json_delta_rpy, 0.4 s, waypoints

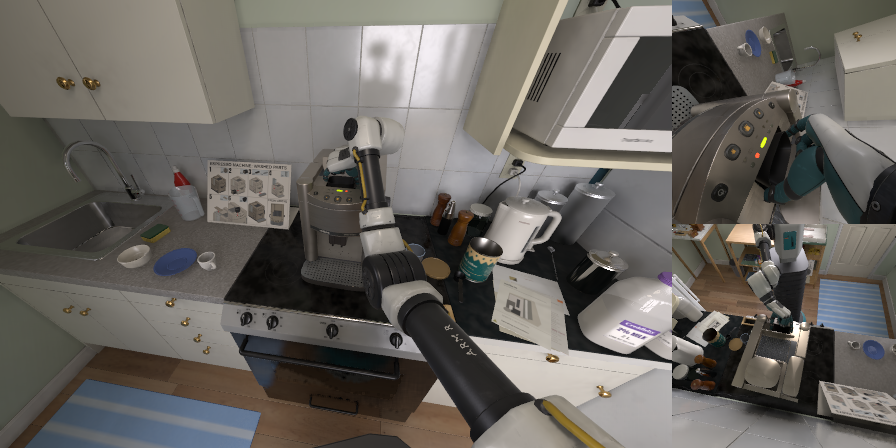R 708 -151 1266, 55 -17 -82, 35 94 4, 59, tips 13 -3 124, 15 97 125, 6 45 63, -10 43 56, -22 42 51. Base. Camera 78 -18 1574, 79 -14 -60, -18 -98 0

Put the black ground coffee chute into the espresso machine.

{"arm": {"position": {"x": 0.2, "y": -0.4, "z": -1.5}, "rotation": {"roll": 0.3, "pitch": 0.1, "yaw": 0.0}, "grip": 0.72, "thumb": {"thumb_x": 1.5, "thumb_y": -8.1, "thumb_z": -1.1}, "index": {"index_x": 0.0, "index_y": 6.8, "index_z": -1.1}, "middle": {"middle_x": 0.0, "middle_y": -1.0, "middle_z": 6.0}, "ring": {"ring_x": 1.0, "ring_y": -3.0, "ring_z": 3.0}, "little": {"little_x": 1.0, "little_y": -3.0, "little_z": 3.0}}, "base": {"forward": -0.1, "left": 0.0, "turn_left": 0.0}}
